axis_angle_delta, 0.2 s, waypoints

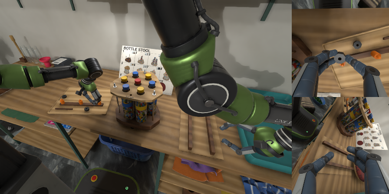R 232 -566 178, 41 74 -54, 63 19 75, 32, tips 0 -25 145, 12 24 147, -12 24 147. L 365 93 85, 0 -3 -100, 14 99 -3, 18, tips 0 19 144, 12 -15 146, -12 -17 146. Base. Camera -124 -343 604, 74 18 -64, 24 -97 0

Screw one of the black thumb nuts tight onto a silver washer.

right position: 0.0 0.0 0.0; rotation: 0.53 -0.85 -0.06 0.1; gripper: 3.1; thumb: 0.0 0.0 0.0; index: 0.0 0.0 0.0; middle: 0.0 0.0 0.0
left position: 0.0 -1.1 5.3; rotation: 0.00 0.01 -1.00 7.6; gripper: 0.4; thumb: 0.0 -1.9 -0.8; index: 0.0 1.5 -0.6; middle: 0.0 1.7 -0.6
base: 0.0 0.0 0.0
